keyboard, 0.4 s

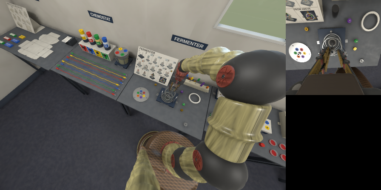R 258 730 412, 0 100 -2, 90 -1 -44, 31. Base. Camera 1721, 0 90 44, 100 0 0

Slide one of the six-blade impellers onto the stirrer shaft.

> d1 f10 w1 x3
